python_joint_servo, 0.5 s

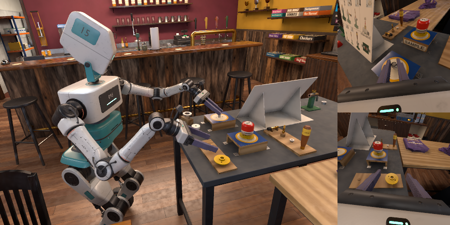R joints 47 18 -17 96 -148 74 2, 696 -158 126, 80 33 -50, 38 -92 0, 93. L joints 57 40 -39 87 -132 60 15, 719 255 88, 79 -21 -57, -26 -97 0, 22. Torso joints 263. Base. Camera 745 -932 618, -26 88 -41, 96 26 -6
right.servo_j([0.815, 0.306, -0.292, 1.668, -2.576, 1.294, 0.032])
right.gripper.move(0.093)
left.servo_j([0.990, 0.700, -0.686, 1.517, -2.312, 1.051, 0.262])
left.gripper.move(0.022)
torso.move(0.263)
base.move(0.000, 0.000, 0.000)

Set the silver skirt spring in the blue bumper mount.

left.servo_j([0.956, 0.700, -0.692, 1.514, -2.328, 1.013, 0.265])
left.gripper.move(0.041)
